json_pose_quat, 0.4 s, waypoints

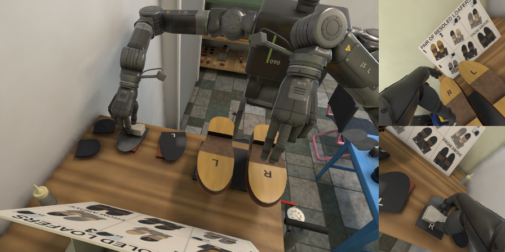R 471 -444 42, 0 0 -100, 100 7 0, 18, tips 15 28 125, 24 62 126, 7 61 126, -9 41 65, -21 39 58. L 531 -21 230, 0 0 -100, -100 0 0, 96, tips 15 12 123, 23 -106 124, 6 -106 125, -10 -40 66, -21 -39 60. Base. Camera 907 -86 578, -68 -23 -70, -36 93 4
{"right": {"position": [0.471, -0.444, 0.042], "rotation": [0.002, -0.681, -0.732, 0.000], "gripper": 0.018, "thumb": [0.015, 0.028, 0.125], "index": [0.024, 0.062, 0.126], "middle": [0.007, 0.061, 0.126], "ring": [-0.009, 0.041, 0.065], "little": [-0.021, 0.039, 0.058]}, "left": {"position": [0.531, -0.021, 0.230], "rotation": [0.000, -0.707, 0.707, 0.002], "gripper": 0.096, "thumb": [0.015, 0.012, 0.123], "index": [0.023, -0.106, 0.124], "middle": [0.006, -0.106, 0.125], "ring": [-0.010, -0.040, 0.066], "little": [-0.021, -0.039, 0.060]}, "base": [0.000, 0.000, 0.000]}

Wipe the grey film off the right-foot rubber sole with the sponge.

{"right": {"position": [0.455, -0.419, 0.032], "rotation": [0.002, -0.681, -0.733, 0.001], "gripper": 0.003, "thumb": [0.015, 0.033, 0.125], "index": [0.024, 0.059, 0.125], "middle": [0.006, 0.058, 0.125], "ring": [-0.010, 0.041, 0.065]}, "left": {"position": [0.530, -0.020, 0.231], "rotation": [0.000, -0.707, 0.707, 0.001], "little": [-0.021, -0.039, 0.061]}}
